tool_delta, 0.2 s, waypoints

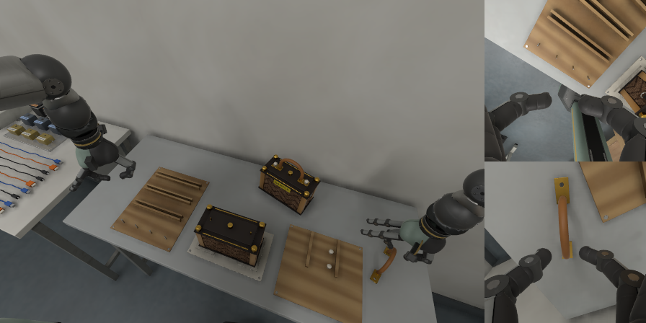R 459 657 236, 0 100 0, -73 0 69, 29, tips 0 -24 145, 23 101 131, 0 23 146, -23 102 129. L -361 508 385, 0 100 0, 98 0 18, 25, tips 0 22 129, 23 -98 133, 0 -21 131, -23 -103 129. Base. Camera 761, 0 75 66, 100 0 0

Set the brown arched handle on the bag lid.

R501499512500500500499t500500500i500502498m500500500r500499500 L500500500500500500501t500500500i500496496m500500500r500500500 B500500500
